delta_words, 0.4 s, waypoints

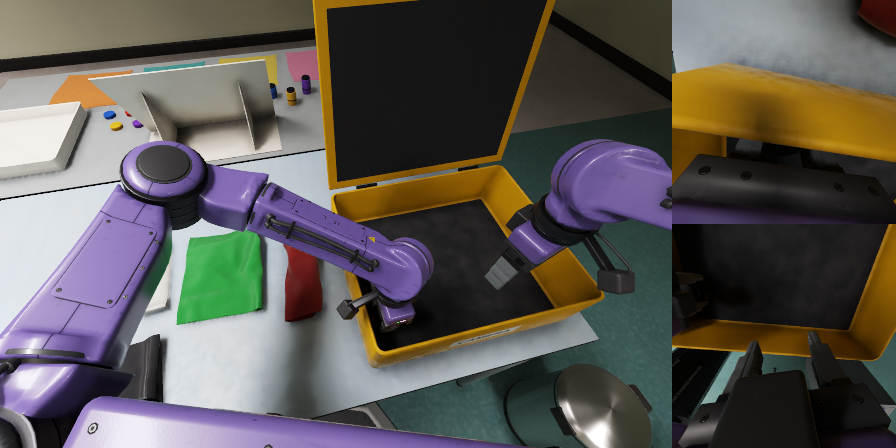R 287 441 223, 0 100 0, 87 0 49, 59. L 98 604 203, 0 100 0, -24 0 97, 41. Base. Head 6 54. Camera 642, 0 81 58, 100 0 0

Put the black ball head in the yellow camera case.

R right 0 L right 1 down 3 close 6 B500500500
